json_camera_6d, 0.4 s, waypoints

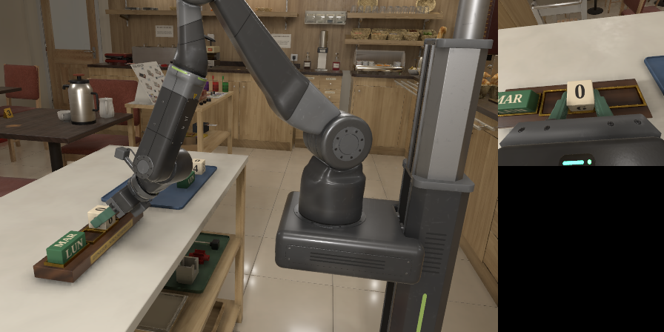R -340 120 933, -77 55 33, 19 -29 94, 43. Base. Camera 464, 2 -95 -31
{"arm": {"position": [-0.340, 0.120, 0.933], "rotation": [-0.610, -0.783, -0.122, 0.189, -0.294, 0.937], "gripper": 0.043}, "base": [0.000, 0.000, 0.000]}

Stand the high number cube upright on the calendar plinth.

{"arm": {"position": [-0.338, 0.117, 0.932], "rotation": [-0.611, -0.782, -0.122, 0.189, -0.294, 0.937], "gripper": 0.056}, "base": [0.000, 0.000, 0.000]}
